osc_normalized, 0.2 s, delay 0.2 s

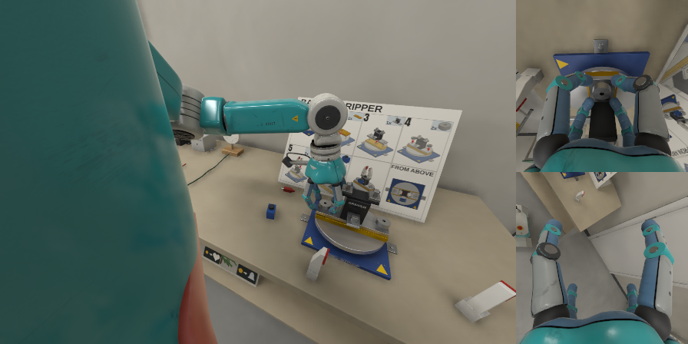R 329 -370 431, 57 50 -66, 73 -67 13, 126, tips 0 -73 123, 72 0 123, 0 72 123, -72 0 123. L 423 265 76, 11 -16 -98, 24 96 -13, 40, tips 0 26 123, 26 0 123, 0 -27 123, -26 0 123. Base. Head 60 33. Camera 121 77 370, 42 72 -54, 86 -51 0

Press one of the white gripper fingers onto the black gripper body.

[0.000, 0.000, 0.000, 0.000, 0.000, 0.000, -1.00, 0.000, 0.000, 0.000, 0.000, 0.000, 0.000, 0.000, 0.000, 0.000, 0.000, 0.000, 0.000, -0.008, 0.006, 0.061, 0.000, 0.000, 0.000, 0.32, 0.000, 0.000, 0.000, 0.000, 0.000, 0.000, 0.000, 0.000, 0.000, 0.000, 0.000, 0.000, 0.000, 0.000, 0.000, 0.000, 0.000]
